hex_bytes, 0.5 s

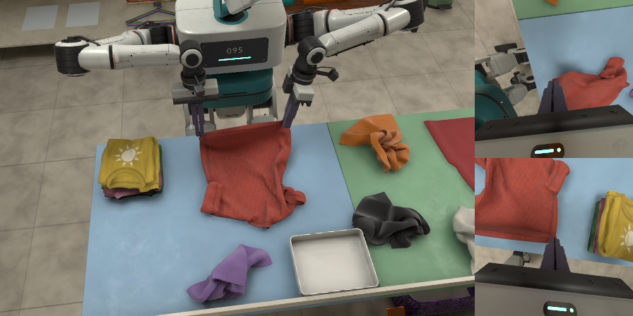R -124 1026 872, 3 98 -21, -99 0 -13, 2. L 143 1028 905, -19 97 -14, 14 -11 -98, 3. Base. Camera 1115, -1 80 60, 100 1 0

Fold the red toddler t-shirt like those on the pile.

6358019897FC6BE809FFF85D6609AF92E7F67FBFFF800800800
